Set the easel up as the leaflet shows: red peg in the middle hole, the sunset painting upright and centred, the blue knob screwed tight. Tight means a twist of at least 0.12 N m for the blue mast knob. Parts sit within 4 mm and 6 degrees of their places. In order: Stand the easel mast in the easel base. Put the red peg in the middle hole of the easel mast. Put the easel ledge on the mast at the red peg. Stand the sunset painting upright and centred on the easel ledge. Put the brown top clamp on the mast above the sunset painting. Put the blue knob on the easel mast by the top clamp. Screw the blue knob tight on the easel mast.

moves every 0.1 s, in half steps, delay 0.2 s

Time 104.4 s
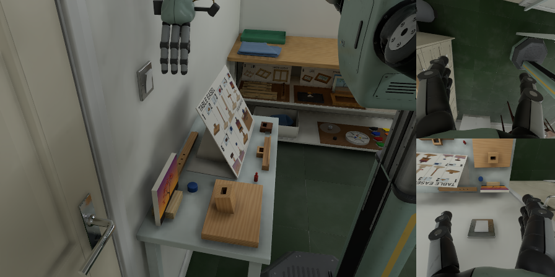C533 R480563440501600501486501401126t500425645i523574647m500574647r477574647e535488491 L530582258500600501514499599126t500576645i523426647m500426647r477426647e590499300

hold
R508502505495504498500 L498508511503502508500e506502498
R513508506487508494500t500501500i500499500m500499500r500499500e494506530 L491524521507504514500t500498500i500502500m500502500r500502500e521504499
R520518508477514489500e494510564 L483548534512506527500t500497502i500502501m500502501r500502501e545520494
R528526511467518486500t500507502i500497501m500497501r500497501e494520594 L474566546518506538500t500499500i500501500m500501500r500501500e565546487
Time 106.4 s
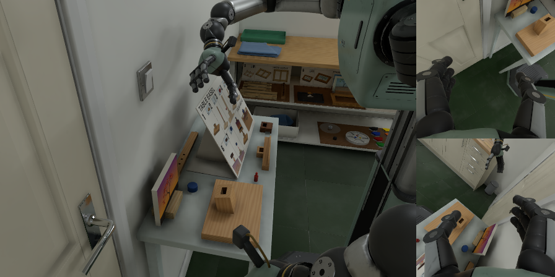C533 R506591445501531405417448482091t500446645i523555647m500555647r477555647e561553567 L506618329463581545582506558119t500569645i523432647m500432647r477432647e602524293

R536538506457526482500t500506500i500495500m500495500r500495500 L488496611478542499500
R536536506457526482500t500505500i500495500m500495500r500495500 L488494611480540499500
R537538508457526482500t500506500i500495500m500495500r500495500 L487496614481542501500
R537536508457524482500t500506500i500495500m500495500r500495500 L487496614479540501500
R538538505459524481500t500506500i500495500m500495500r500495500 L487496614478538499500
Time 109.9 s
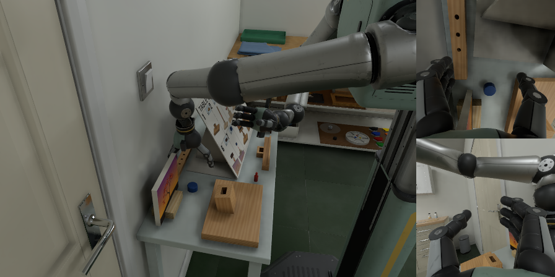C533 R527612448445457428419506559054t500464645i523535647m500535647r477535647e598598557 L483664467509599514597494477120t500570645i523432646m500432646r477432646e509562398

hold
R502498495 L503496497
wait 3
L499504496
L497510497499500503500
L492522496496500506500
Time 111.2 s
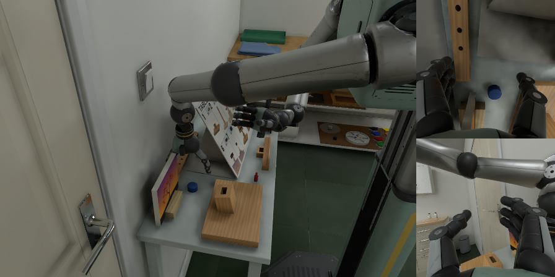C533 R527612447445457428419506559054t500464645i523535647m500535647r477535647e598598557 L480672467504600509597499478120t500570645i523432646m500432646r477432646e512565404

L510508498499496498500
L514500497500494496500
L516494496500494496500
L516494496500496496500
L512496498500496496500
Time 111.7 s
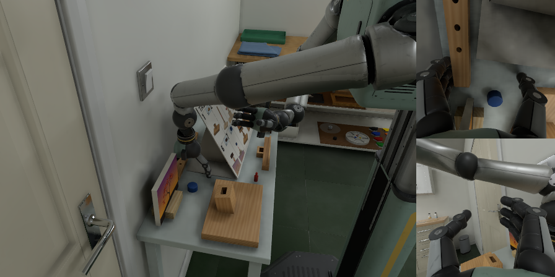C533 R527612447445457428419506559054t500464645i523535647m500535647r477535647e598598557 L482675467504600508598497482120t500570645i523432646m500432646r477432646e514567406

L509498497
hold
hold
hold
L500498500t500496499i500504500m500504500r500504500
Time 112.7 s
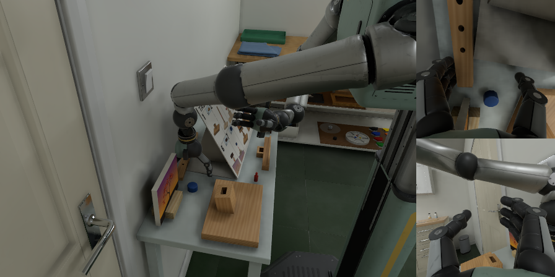C533 R527612447445457428419506559054t500464645i523535647m500535647r477535647e598598556 L482675467504600508599498484113t500566645i523436647m500436647r477436647e513567406

L491498499501500504500t500491500i500505500m500505500r500505500
L491498499500500504500t500492500i500506500m500506500r500506500
L494500500t500494500i500508500m500508500r500508500
L496500500500500504500t500494499
L496498500t500494499i500505500m500505500r500505500
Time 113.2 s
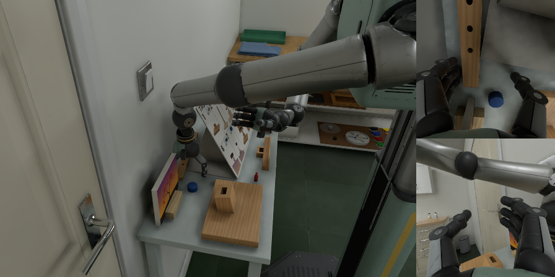C533 R527612447445457428419506559054t500464645i523535647m500535647r477535647e598598556 L479675468501600508599500484093t500556645i523445646m500445646r477445646e514567407

L493498498t500494500i500506500m500506500r500506500
L493498498501500502500t500494500i500508500m500508500r500508500
R501498497 L496500500500500504500t500493500m500506500
L496500500500500504500t500493500i500507500m500507500r500507500
L496500500500500504500t500492500i500506500m500506500r500506500
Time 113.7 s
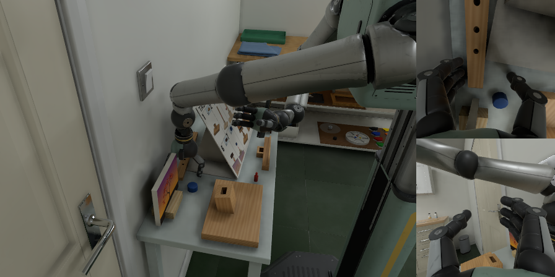C533 R527612447445457428419506559054t500464645i523535647m500535647r477535647e598598556 L477676468498600508599503484075t500548645i523455646m500455646r477455646e514567408

L495500498t500492500i500508500m500508500r500508500
L493500498500498504500t500491500
L493502498t500490500i500507500m500507500r500507500
L495502498500500504500t500489500
L497502499t500495500i500505500m500505500r500505500
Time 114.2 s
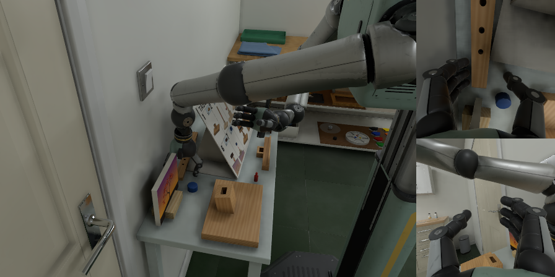C533 R527612447445457428419506559054t500464645i523535647m500535647r477535647e598598556 L475675468496600507599505485059t500540645i523464646m500464646r477464646e515567410

Lt500495500i500505500m500505500r500505500
Lt500495500
hold
hold
L501500497t500497500i500502500m500502500r500502500
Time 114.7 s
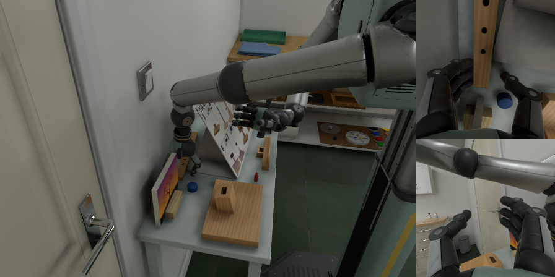C533 R527612447445457428419506559054t500464645i523535647m500535647r477535647e598598556 L475675468495600506599506485049t500536645i523469647m500469647r477469647e515567410

L501498497t500492498i500504499m500504499r500504499
L499496498498498501500t500485497i500508499m500508499r500508499
L499496498t500484496i500508498m500508498r500508498
L500498500498500501500t500484495i500509498m500509498r500509498
L499500496t500491498i500506499m500506499r500506499
L501498497497500499500t500493499i500507500m500507500r500507500
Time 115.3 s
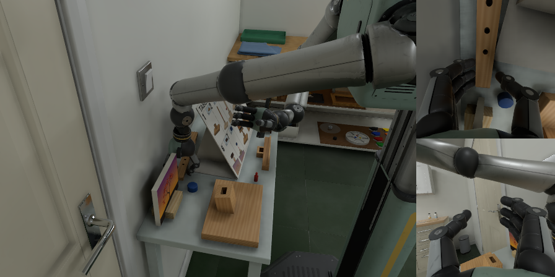C533 R527612447445457428419506559054t500464645i523535647m500535647r477535647e598598556 L474675469495600505599506485027t500522642i523477645m500477645r477477645e516567412

L501498497t500500501i500503500m500503500r500503500
Lt500504502i500501501m500500501r500500501
Li500499500
Lt500504501m500499500r500499500
L503500497t500501501i500501500m500501500r500501500
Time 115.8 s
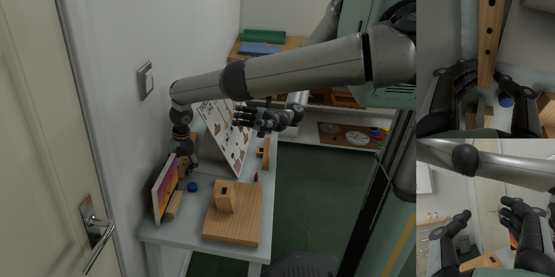C533 R527612447445457428419506559054t500464645i523535647m500535647r477535647e598598556 L474675469495600504599505485029t500525644i523478646m500478646r477478646e517567414

Lt500501500i500498500m500498500r500498500
Lt500501501i500497501m500497501r500497501
L503500497t500500501i500500501m500501501r500501501
Lt500496500i500505500m500504500r500504500
Lt500492500i500509500m500506500r500506500
Lt500490500i500505500m500506500r500506500
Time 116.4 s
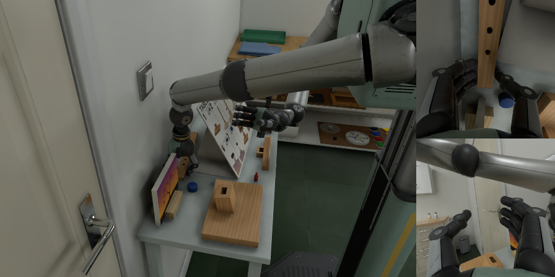C533 R527612447445457428419506559054t500464645i523535647m500535647r477535647e598598556 L474675469495600504599505485030t500526645i523477647m500478647r477478647e517567414

Lt500499500i500501500m500501500r500501500
Lt500492497i500505498m500505498r500505498
Lt500484493i500509496m500509496r500509496
Lt500478490i500512495m500512495r500512495
Lm500511496r500511496
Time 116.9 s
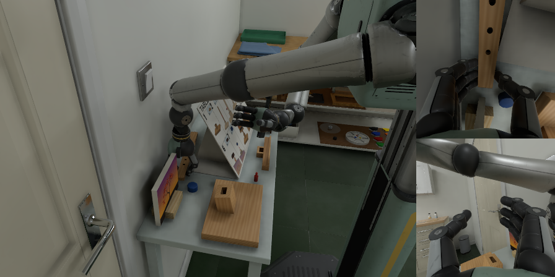C533 R527612447445457428419506559054t500464645i523535647m500535647r477535647e598598556 L474675468496600504599505485025t500523645i523480647m500480647r477481647e517567415

Lt500478491i500512496m500512496r500512496
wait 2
L503496497
L503490497
L506482498503500501500
L508474497504502500500
L507470495
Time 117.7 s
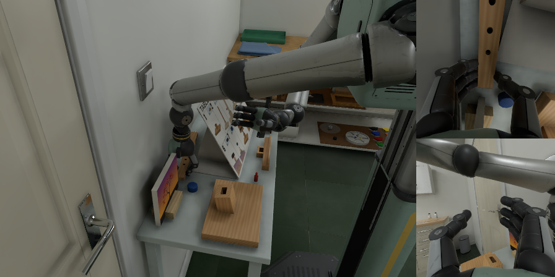C533 R527612447445457428419506559054t500464645i523535647m500535647r477535647e598598556 L474675469495600504599505485024t500523644i523480646m500481646r477481646e516566412

L507472495504500499500
L508478497
L504484499504500499500
hold
L501496497
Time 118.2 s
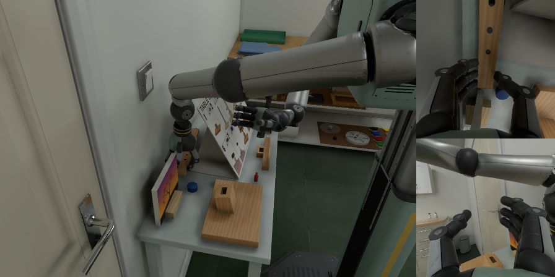C533 R527612447445457428419506559054t500464645i523535647m500535647r477535647e598598556 L475669468496600506599505485024t500523644i523480646m500481646r477481646e512563406

hold
hold
L502488495506500500500
L504476492510500498500
L502456489518500496500e477478438
L506440487526500495500e473474416
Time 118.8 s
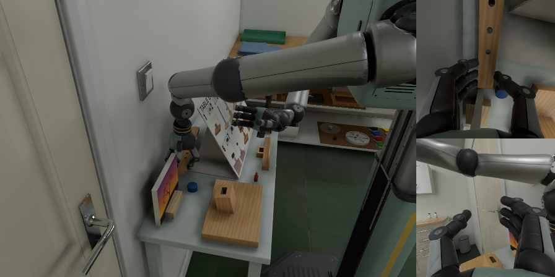C533 R527612448445457428419506559054t500464645i523535647m500535647r477535647e598598556 L475667468496600509599505485024t500523644i523480646m500481646r477481646e510562401

L505428483532500495500
L508426480533500492500
L505426479537500491500
R502498499498500501500 L506430476541500491500
L506434475543500490500
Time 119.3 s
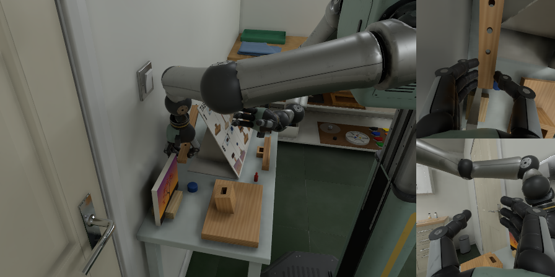C533 R527612447445458428419506559054t500464645i523535647m500535647r477535647e598598556 L476650465502594533599503486024t500523644i523480646m500481646r477481646e506557374

L507434472541500491500e520504403
L507424472531500493500
L509408471523500494500
L512398470516502496500
L520400463511504496500
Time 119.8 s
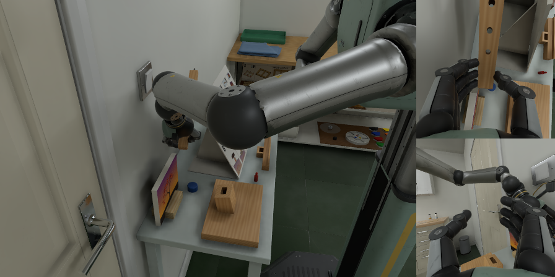C533 R527612447445457429419506559054t500464645i523535647m500535647r477535647e598598556 L478628458508577563599500487024t500523644i523480646m500481646r477481646e511556349

L540430447521510492500e532484426
L559470429534516488500
L570506419541518483500
L574530417542522482500
L572544422540526487500
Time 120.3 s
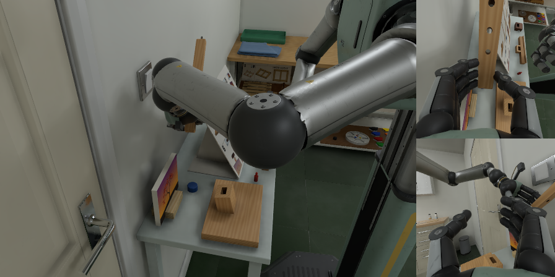C533 R527612447445457429419506559054t500464645i523535647m500535647r477535647e598599556 L490613442521559578597496477024t500523644i523480646m500481646r477481646e522555327

L567546428533526490500
L557548436523528494500
R503500501 L545546447513530500500
L529534464505524502500
L520522478501516502500
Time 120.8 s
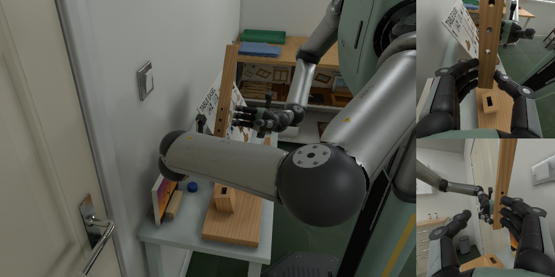C533 R527612447445457429419506559054t500464645i523535647m500535647r477535647e598599556 L506625424545536582588498453024t500523644i523480646m500481646r477481646e530561321

L511510490
Li500513496r500511497
hold
hold
hold
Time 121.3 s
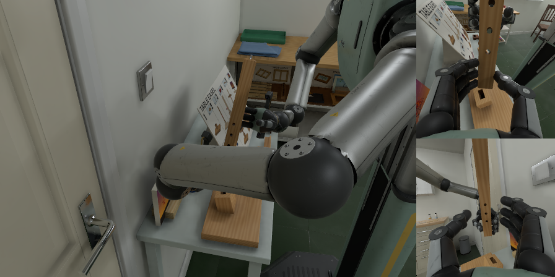C533 R527612447445457429419506559054t500464645i523535647m500535647r477535647e598599556 L508628420550536579585499447024t500523644i523480646m500481646r477481646e528560322

hold
L501498504
hold
hold
hold
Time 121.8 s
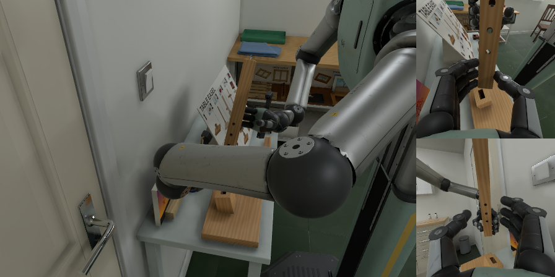C533 R527612447445457429419506559054t500464645i523535647m500535647r477535647e598599556 L508628421550536579584499447024t500523644i523480646m500481646r477481646e528560322

R499494496
R493490488500498500500t500502500i500498500m500498500r500498500
R483482478t500505500i500495500m500495500r500495500
R476478470503498501500 L503500501
R474474465t500506500i500497500m500497500r500497500
R477476466500498500500t500501500e467506485
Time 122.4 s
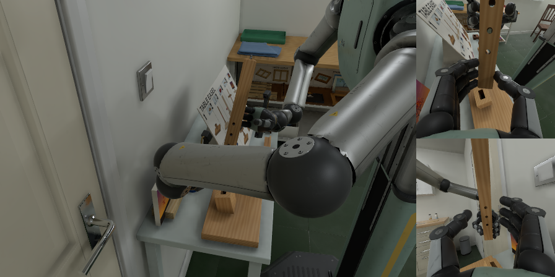C533 R523608442446457428418506558047t500467645i523531647m500531647r477531647e595600554 L508628421550536579584499447024t500523644i523480646m500481646r477481646e528561323

R481480471t500503500i500498500m500498500r500498500e471506485
R483484477t500499500i500499500m500499500r500499500
R489488483
R494492489t500499500
R499496496
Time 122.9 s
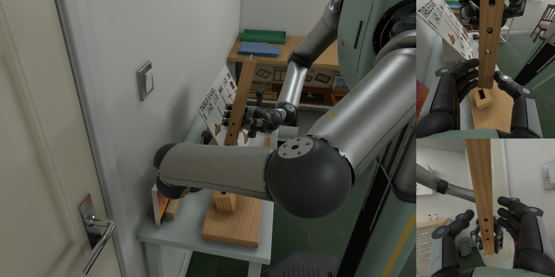C533 R518604435446457427418506557044t500468645i523530647m500530647r477530647e589602550 L508628421550536579584499447024t500523644i523480646m500481646r477481646e528561323

hold
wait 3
R506498504
hold
hold
hold
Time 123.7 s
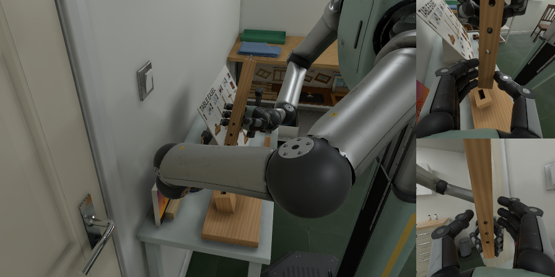C533 R518604435446457427418506557044t500468645i523530647m500530647r477530647e589602551 L508628421550536579585499447024t500523644i523480646m500481646r477481646e528561323

Rt500504500i500496500m500496500r500496500
Rt500507500i500493500m500493500r500493500
Rt500510500i500490500m500490500r500490500
Rt500506500i500496500m500496500r500496500
Rt500506498i500497499m500497499r500497499
Rt500514495i500493498m500493498r500493498
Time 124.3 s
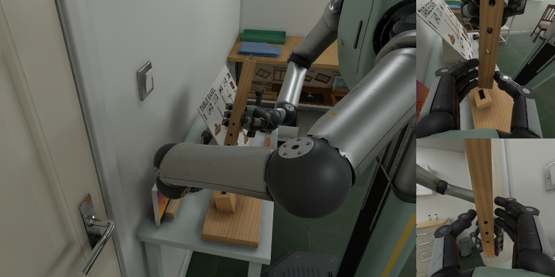C533 R518604435446457427418506557029t500476645i523522647m500522647r477522647e589602551 L508628421550536579585499447024t500523644i523480647m500481646r477481646e528561323

Rt500521492i500489497m500489497r500489497
Rt500521492i500488497m500488497r500488497
hold
L502498499500502500500
hold
L503498501
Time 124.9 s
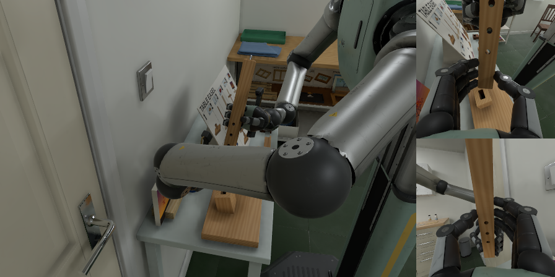C533 R518604435446457427418506557024t500479644i523521646m500521646r477521646e589602550 L508628421550536579584499447024t500523644i523480647m500481646r477481646e528560323

hold
Lt500489497i500507498m500506499r500505499
L503498501501500502500t500501500i500501500m500501500r500501500
Li500499500m500499500r500499500
hold
L504498500499500498500t500500499i500499500m500499500r500499500
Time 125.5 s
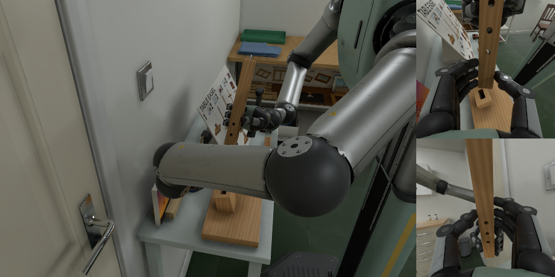C533 R518604435446457427418506557024t500479644i523521646m500521646r477521646e589602551 L508628421550537578584499446027t500524645i523480647m500480647r477481647e528560323

Li500499500m500499500r500498500
L503498501t500504500i500495500m500494500r500494500
Lt500510500i500490500m500490500r500489500
Lt500509501i500492500r500491500
Lt500505501
